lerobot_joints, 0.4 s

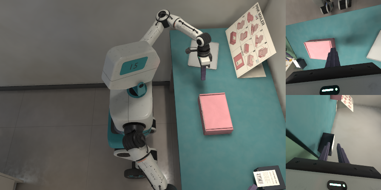R joints 45 51 -25 37 139 -73 -5, 640 -443 963, 69 71 -11, 7 8 99, 31. L joints 113 54 -94 105 114 -81 55, 452 169 1062, 10 -34 -94, -2 94 -34, 0. Torso joints 344. Base. Camera 149 -613 2329, -4 47 -88, 100 -1 -5
{"right_j1.pos": 44.6, "right_j2.pos": 50.7, "right_j3.pos": -24.6, "right_j4.pos": 37.0, "right_j5.pos": 138.6, "right_j6.pos": -72.8, "right_j7.pos": -5.3, "right_grip.pos": 24, "left_j1.pos": 112.8, "left_j2.pos": 53.7, "left_j3.pos": -94.0, "left_j4.pos": 105.4, "left_j5.pos": 114.4, "left_j6.pos": -81.0, "left_j7.pos": 54.8, "left_grip.pos": 0, "t1.pos": 344.5, "forward.pos": 0.0, "left.pos": 0.0, "turn_left.pos": 0.0}

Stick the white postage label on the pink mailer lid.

{"right_j1.pos": 48.8, "right_j2.pos": 46.5, "right_j3.pos": -26.1, "right_j4.pos": 33.0, "right_j5.pos": 136.0, "right_j6.pos": -72.2, "right_j7.pos": -6.0, "right_grip.pos": 24, "left_j1.pos": 112.8, "left_j2.pos": 53.7, "left_j3.pos": -94.0, "left_j4.pos": 105.4, "left_j5.pos": 114.4, "left_j6.pos": -81.1, "left_j7.pos": 54.8, "left_grip.pos": 0, "t1.pos": 344.5, "forward.pos": -0.2, "left.pos": 0.0, "turn_left.pos": 0.0}
